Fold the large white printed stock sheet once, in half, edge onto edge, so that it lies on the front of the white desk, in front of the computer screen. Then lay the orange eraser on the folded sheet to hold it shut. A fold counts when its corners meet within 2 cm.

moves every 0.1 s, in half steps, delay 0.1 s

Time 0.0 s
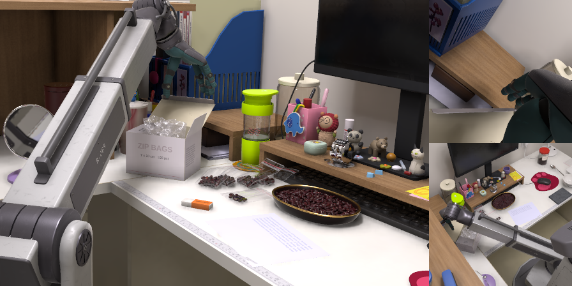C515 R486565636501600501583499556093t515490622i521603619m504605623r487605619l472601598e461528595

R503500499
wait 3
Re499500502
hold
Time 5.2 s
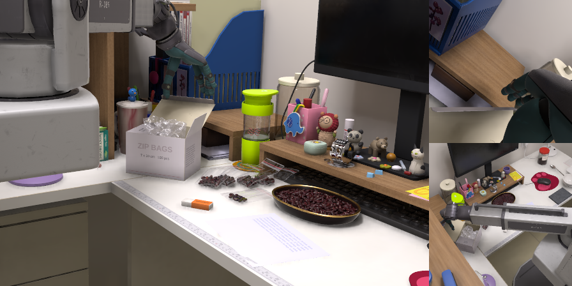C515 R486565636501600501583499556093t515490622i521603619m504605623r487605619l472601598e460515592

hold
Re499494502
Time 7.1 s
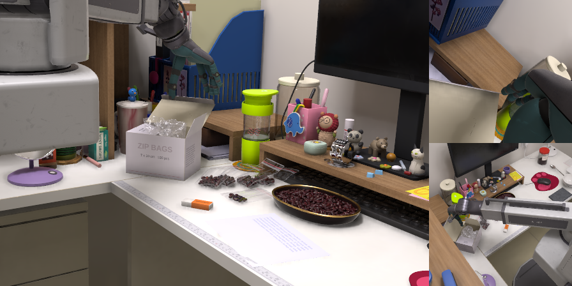C515 R491563622500600501574499567093t515490622i521603619m504605623r487605619l472601598e465511578

R552490397499452502500
R565500408499446502500
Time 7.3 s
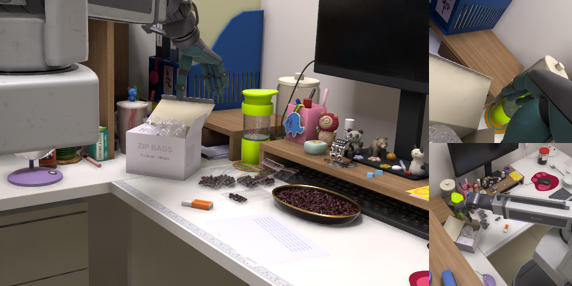C515 R496561607499600501558500582093t515490622i521603619m504605623r487605619l472601598e474509559

R574516418500442500500
R576528417502442501500
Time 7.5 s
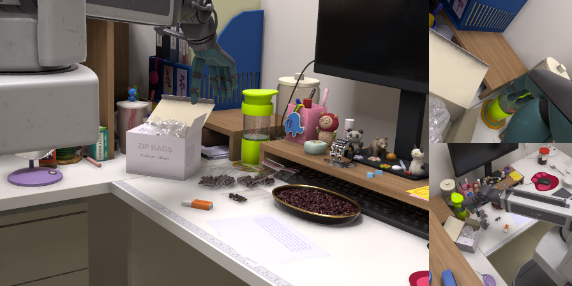C515 R502562601499600501545500590093t515490622i521603619m504605623r487605619l472602598e479509554

R570538410501448503500
R562546403499452502500
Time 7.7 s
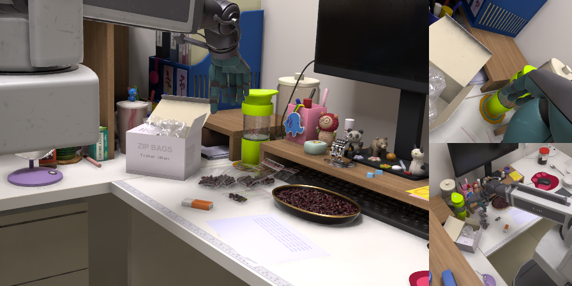C515 R510566592499600501525499597093t515490622i521603619m504605623r487605619l472602598e489512545

R554548396499456502500
R547548393500462500500
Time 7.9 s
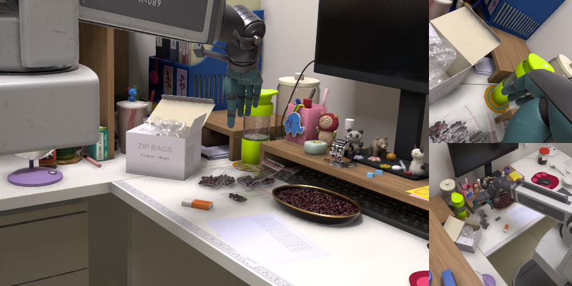C515 R518572578498600501505499600093t515490622i521603619m504605623r487605619l472602598e503518533

R540546389498466499500
R534546387497468501500
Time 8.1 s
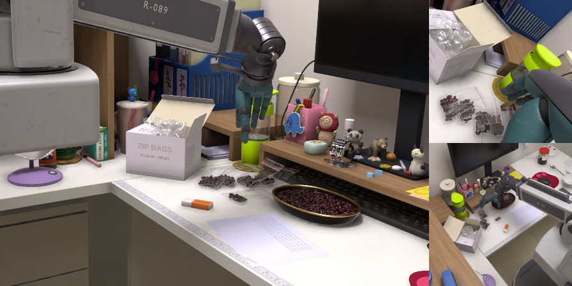C515 R521576569498600501495499600093t515490622i521603619m504605623r487605619l472602598e506520528

R528544385497470501500
R525544383497474501500
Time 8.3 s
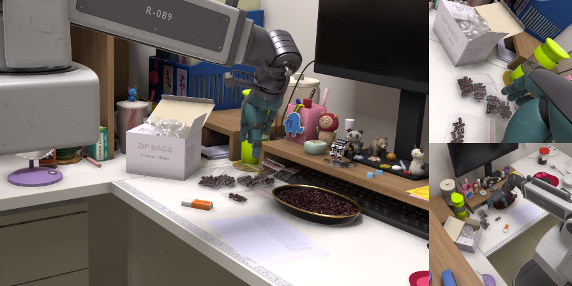C515 R525582554498600501482499598093t515490622i521603619m504605623r487605619l472602598e514526514

R521542382497478501500
R517540381496480501500
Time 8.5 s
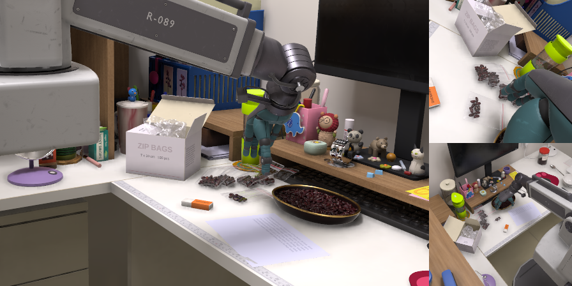C515 R527585545497600501476498597093t515490622i521603619m504605623r487605619l472602598e516528510

R511538385496482501500
R508532399496486501500
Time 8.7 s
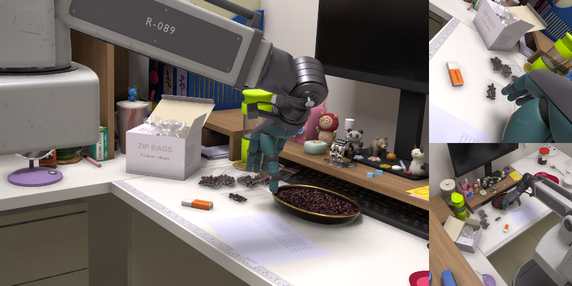C515 R528590529497600501468499595093t515490622i521603619m504605623r487605619l472602598e520532496

R503528420496490501500
R499524438
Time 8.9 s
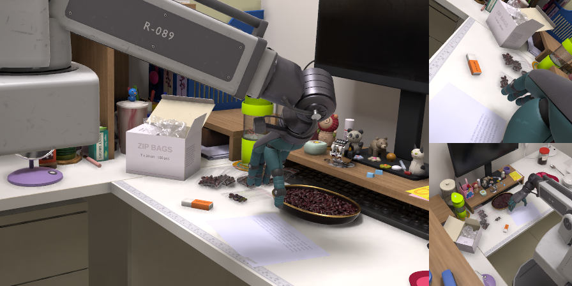C515 R529592522497600500465499594093t515490622i521603619m504605623r487605619l472602598e521534492

R496522456
R496518469497498501500
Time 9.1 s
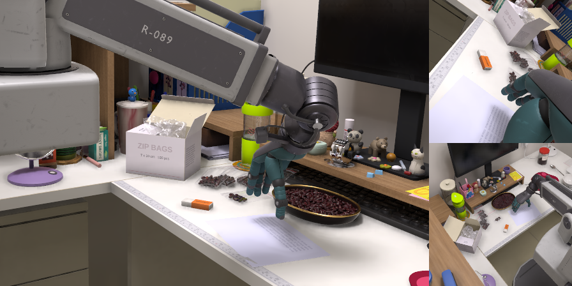C515 R529595515497600500464499593093t515490622i521603619m504605623r487605619l472602598e521536487

R494518481
R493520491
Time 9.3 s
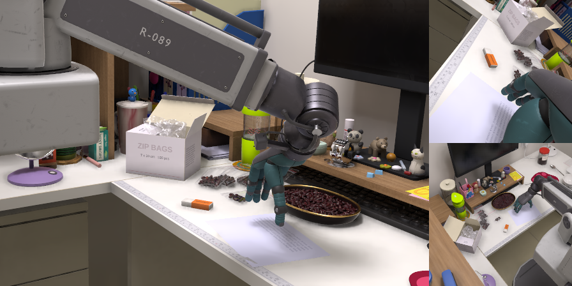C515 R528597513497600499463499593093t515490622i521603619m504605623r487605619l472602598e520537485

R494514498
hold
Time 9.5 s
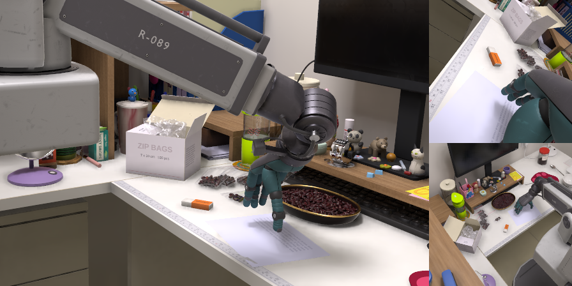C515 R527599512497600499463500593093t515490622i521603619m504605623r487605619l472602598e520539484

hold
hold
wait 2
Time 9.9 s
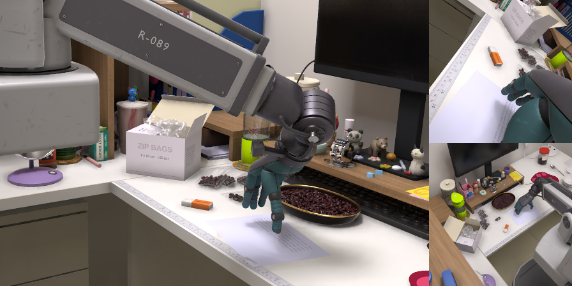C515 R527599512497600499463500593093t515490622i521603619m504605623r487605619l472602598e519539484

R504500501
hold
hold
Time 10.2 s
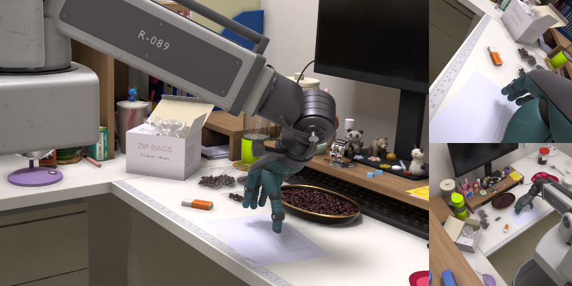C515 R527599512497600499463500593093t515490622i521603619m504605623r487605619l472602598e520539484

hold
R503502499
R504506499
R505510498
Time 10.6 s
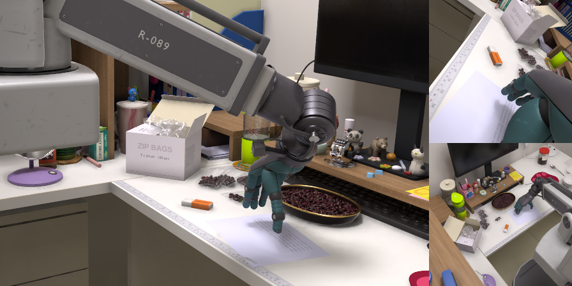C515 R527599512497600499463500593093t515490622i521603619m504605623r487605619l472602598e520539484

R505512498
R505512498
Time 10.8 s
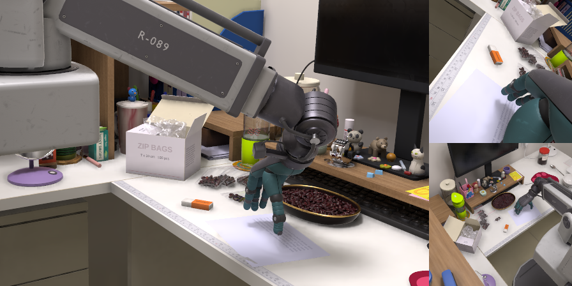C515 R527600512497600499463500593093t515490622i521603619m504605623r487605619l472602598e520540484

R504510499
R507510498
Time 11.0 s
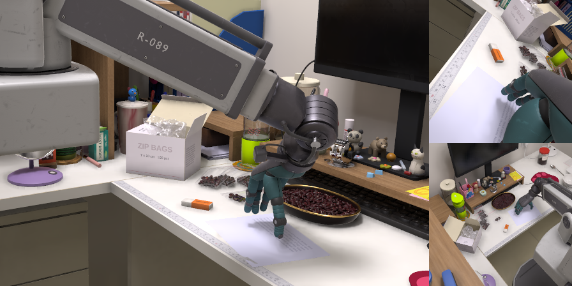C515 R528602511497600499463500593093t515490622i521603619m504605623r487605619l472602598e521541484

R507510498501498498500
R505510498
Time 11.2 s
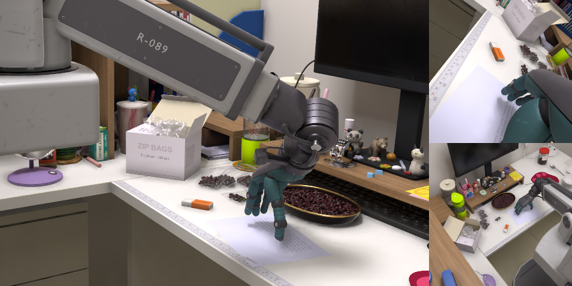C515 R528603511497600499463500593093t515490622i521603619m504605623r487605619l472602598e521542483

R505510498500500500500
R504510499
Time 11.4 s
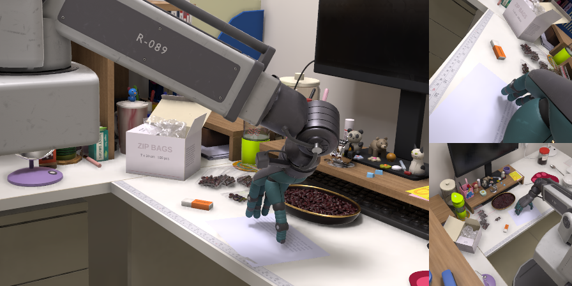C515 R529604511498600499462500593093t515490622i521603619m504605623r487605619l472602598e522543483

R502510501
R502510501
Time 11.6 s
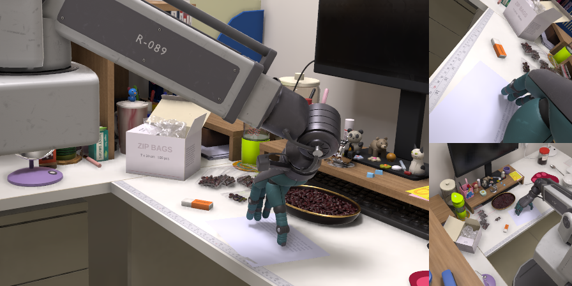C515 R529605511497600499462500593093t515490622i521603619m504605623r487605619l472602598e522544483

R502510501
R502510501
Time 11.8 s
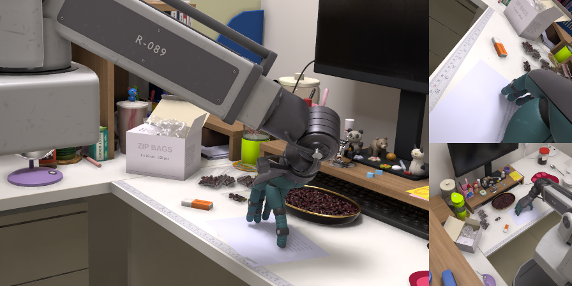C515 R529606511497600499462500593093t515490622i521603619m504605623r487605619l472602598e522545483

R500508500
R502500501
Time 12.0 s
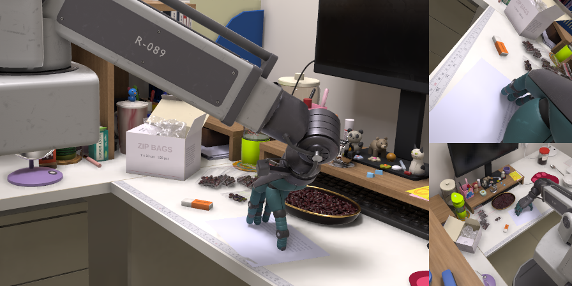C515 R529607511497600499462500593093t515490622i521603619m504605623r487605619l472602598e522546483

hold
hold
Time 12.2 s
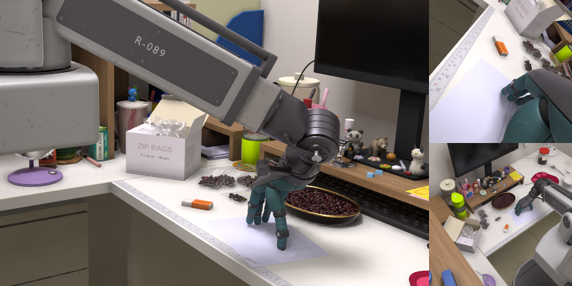C515 R529606511498600499462500593093t515490622i521603619m504605623r487605619l472602598e522545483

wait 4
R501502498
Rt500502500i500499500m500498500r500498500l500499501
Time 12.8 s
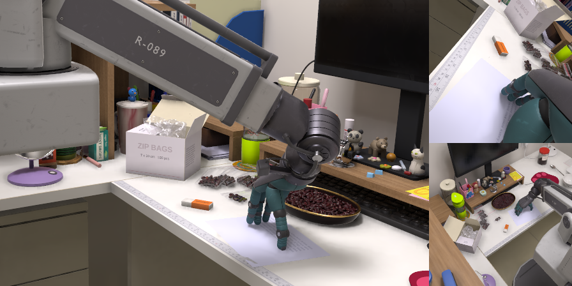C515 R529606511497600499462500593093t515490622i521603619m504605623r487605619l472602598e522545483

R502504501t500505500i500496501m500494500r500495500l500497502
Rt500508500i500493502m500491500r500492500l500494503
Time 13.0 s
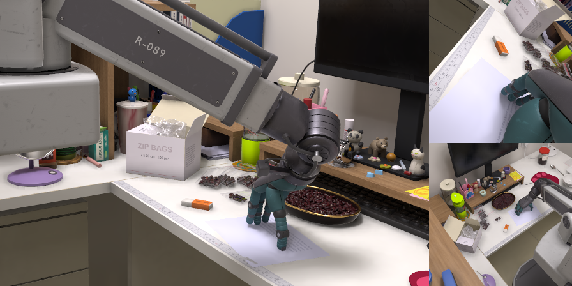C515 R529607511497600499462500593093t515491622i521603619m504605623r488604620l472601599e522546483

Rt500511500i500491502m500489500r500490500l500493504
Rt500513500i500493502m500488500r500490500l501492504
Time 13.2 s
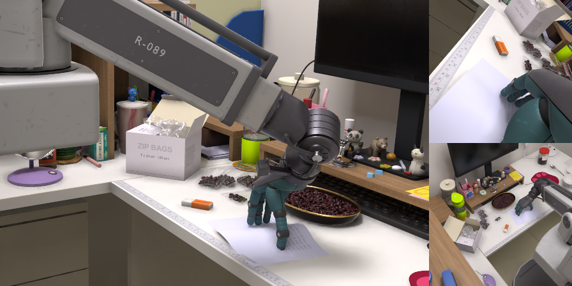C515 R529607511498600499462500593092t515493622i521599620m504601623r488600620l472598600e522545483

R502504501t500512500i500494501m500488500r500490500l501493503
Rt500512500i500494501m500488500r500489500l500493503
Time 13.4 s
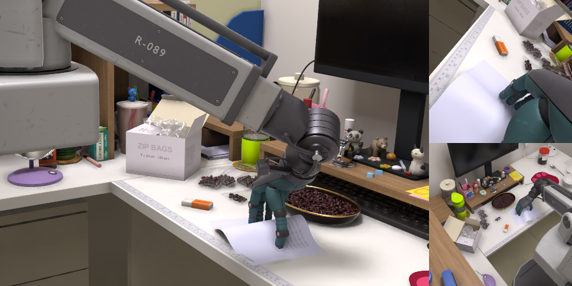C515 R529606511498600499462500593080t515499622i521594622m504595622r488593620l472593603e522545483

Rt500511500i500492501m500488500r500489500l500492503
R500504500t500510501i500490501m500488501r500489500l500491502
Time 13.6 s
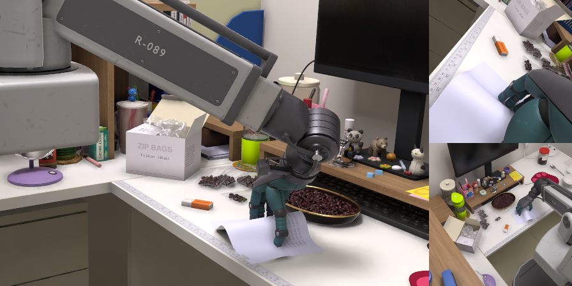C515 R529606511498600499462500593070t515504622i521590622m504588622r488587620l472589604e522545483

Rt500509500i500489500m500489500r500496500l500490502
R502504501t500508500i500494500m500495500r500496500l500497501
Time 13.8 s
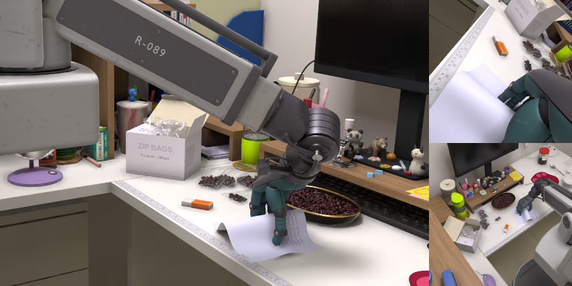C515 R529606511498600499462500593056t515510622i521583623m504580623r488578620l472581606e522545483

R502504501t500508500i500496500m500496500r500497500l500499500
Rt500503500i500499500m500500501r500496500l500498500
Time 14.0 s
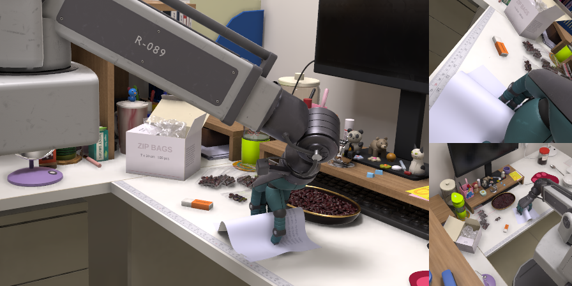C515 R529606511498600499462500593049t515514622i521579623m504576623r488578620l472578607e522545483

Rt501506499i500494500m500496500r500494500l500493501
Rt501515497i500488499m500493499r500494500l500493501
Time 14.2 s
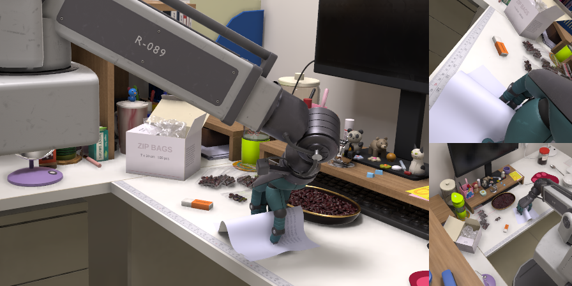C515 R529606511498600499462500593045t515517622i521578623m504575623r488575620l472578607e522545483

Rt502522494i499484498m500490498r500495500l501494500
Rt501520494i499486497m500490498r500494500l501494500
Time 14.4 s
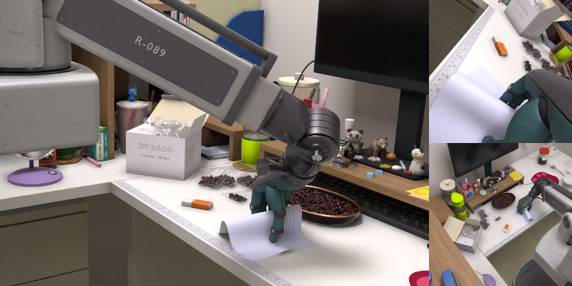C515 R529606511497600499462500593035t516522621i521572623m504572623r488571620l472573608e522545483

Rt500507498i500493499m500493499r500493500l500494500
Rt499497502i500498500m500496500r500493500l500494500
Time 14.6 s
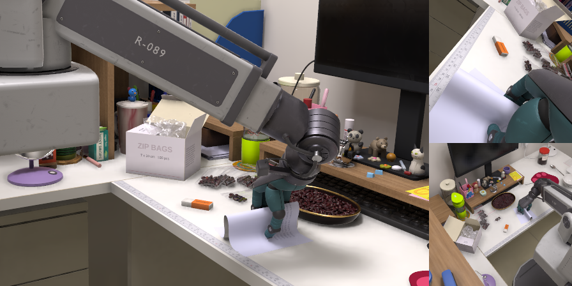C515 R529607511497600499462500593009t517539616i520561621m504564621r488567620l473568608e522546483

Rt499492503i500501501m500498501r500495500l500495500
R502500501t499493503i500502501r500496500l500496500
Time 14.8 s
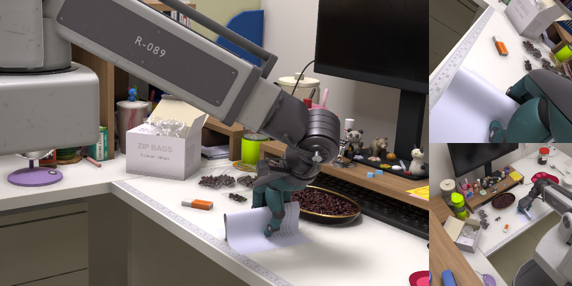C515 R529607511497600499462500593009t516537617i521560621m504562621r488563620l472565608e522546483

Rt500494502l500497500
Rt500496502m500500501r500498500l500497500
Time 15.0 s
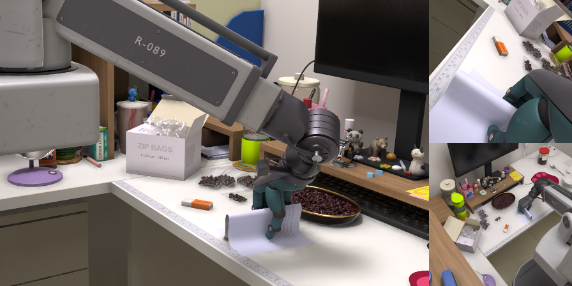C515 R529606511497600499462500593014t515532619i520561622m504561622r488560620l472563608e522545483

Rr500498500
Rm500499501
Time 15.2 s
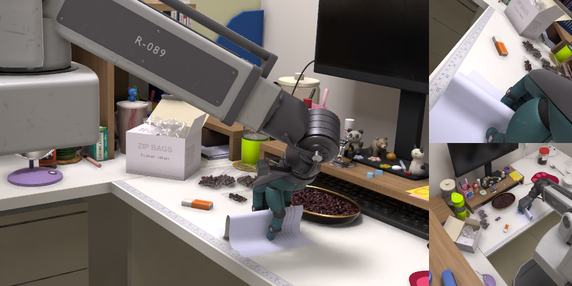C515 R529606511497600499462500593017t515529621i520562622m504561622r488559620l472561608e522545483

Rr500498500l500499500
R502496501t500504499i500497500m500498500l500499500
